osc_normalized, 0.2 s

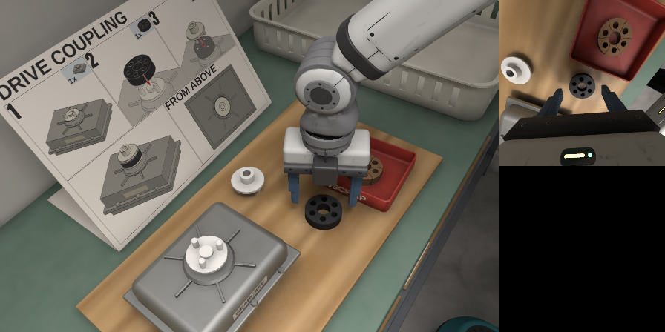R 474 135 898, 0 -1 -100, -85 -52 0, 74. Camera 253 501 1442, 48 -47 -74, -77 -63 -9

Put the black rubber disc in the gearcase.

[0.001, 0.002, -0.004, 0.000, -0.001, -0.009, -0.35]
